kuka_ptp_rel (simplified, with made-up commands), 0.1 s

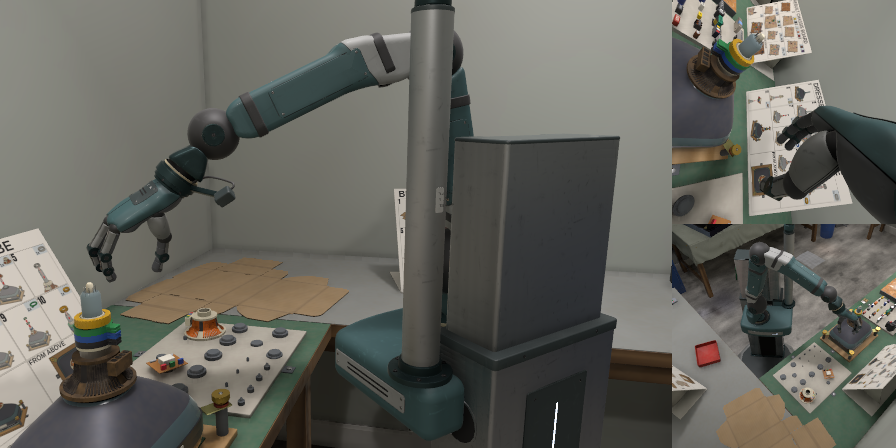R joints -70 3 113 23 -27, 240 487 242, 30 3 -95, -3 100 2, 52, tips 15 13 124, 24 80 126, 6 80 125. Torso joints 489. Base. Camera -579 631 473, 83 -51 -21, -52 -85 0

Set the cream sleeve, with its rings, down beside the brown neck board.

PTP_REL {A1 -1.25, A2 0.28, A3 -2.50, A4 2.86, A5 4.80}
GRIP(53.1)
